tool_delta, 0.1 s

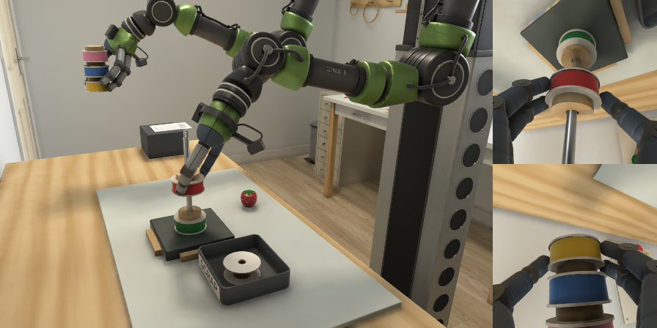R -352 140 960, -38 73 -56, 83 0 -56, 50, tips 0 -34 145, 12 34 147, -12 34 147. L -99 263 643, -46 88 12, -22 2 -98, 50, tips 0 34 145, 12 -33 146, -12 -34 147. Base. Camera 388, 0 34 94, 100 0 0

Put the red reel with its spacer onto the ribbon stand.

R500500500500500500485t500512498i500488498m500488498 L513500525500500500485t500487497i500511498m500514497 B500500500
